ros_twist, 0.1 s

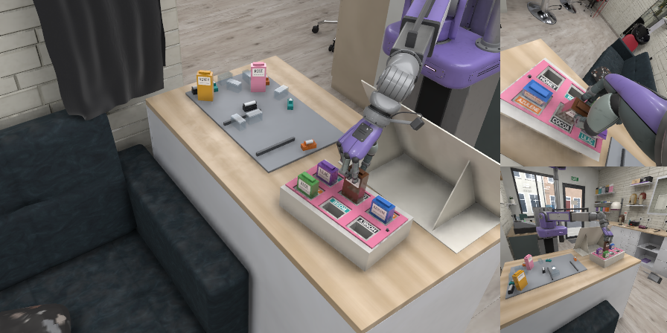R 691 342 1032, -10 -4 -99, 99 7 -10, 21, tips 14 29 122, 23 64 123, 6 65 123, -8 29 64, -17 31 56. Base. Camera 1454 959 1869, -44 -61 -65, -82 58 1

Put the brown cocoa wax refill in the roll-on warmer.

twist: {linear: {x: -0.005, y: -0.004, z: -0.077}, angular: {x: 0.12, y: 0.02, z: 0.09}}
gripper: {position: 0.006}
thumb: {thumb_x: 0.000, thumb_y: 0.000, thumb_z: 0.000}
index: {index_x: 0.000, index_y: 0.000, index_z: 0.000}
middle: {middle_x: 0.000, middle_y: 0.000, middle_z: 0.000}
ring: {ring_x: 0.000, ring_y: 0.000, ring_z: 0.000}
little: {little_x: 0.000, little_y: 0.000, little_z: 0.000}
cmd_vel: {linear: {x: 0.000, y: 0.000}, angular: {z: 0.00}}
